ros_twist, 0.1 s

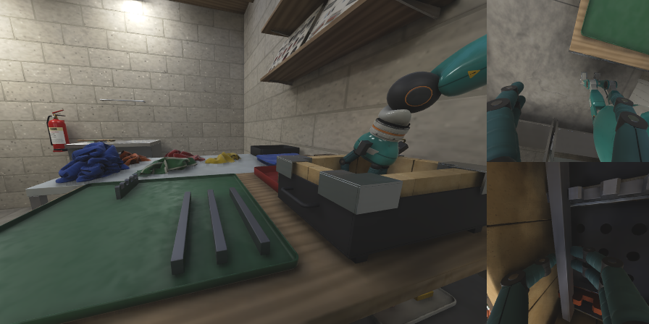R 437 -484 60, 41 -8 -91, -89 17 -42, 18, tips 0 -24 146, 12 11 147, -12 11 147. L 300 364 303, 0 0 -100, 0 -100 0, 126, tips 0 75 145, 12 -74 147, -12 -74 147. Base. Head -26 12. Camera 187 -40 207, 88 -43 -20, -43 -90 0

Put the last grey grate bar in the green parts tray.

right_twist: {linear: {x: 0.000, y: 0.000, z: 0.000}, angular: {x: 0.00, y: 0.00, z: 0.00}}
right_gripper: {position: 0.002}
right_thumb: {thumb_x: 0.000, thumb_y: 0.058, thumb_z: -0.024}
right_index: {index_x: 0.000, index_y: 0.004, index_z: -0.020}
right_middle: {middle_x: 0.000, middle_y: -0.065, middle_z: -0.018}
left_twist: {linear: {x: 0.000, y: 0.000, z: 0.000}, angular: {x: 0.00, y: 0.00, z: 0.00}}
left_gripper: {position: 0.126}
left_thumb: {thumb_x: 0.000, thumb_y: 0.000, thumb_z: 0.000}
left_index: {index_x: 0.000, index_y: 0.000, index_z: 0.000}
left_middle: {middle_x: 0.000, middle_y: 0.000, middle_z: 0.000}
cmd_vel: {linear: {x: 0.000, y: 0.000}, angular: {z: 0.00}}
head: {pan: 0.00, tilt: 0.00}
